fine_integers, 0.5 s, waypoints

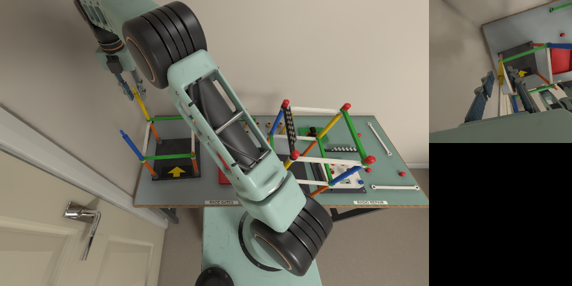R 507 434 346, 0 0 -100, 0 -100 0, 38. Base. Head 0 57. Camera -10 135 807, 54 0 -84, 0 -100 0
50697,43434,34564,-31382,62,-40,3760,0,0,0,-17,10015

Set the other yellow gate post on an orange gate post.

51888,41499,42933,-31397,63,-28,3763,0,5,0,-27,9998
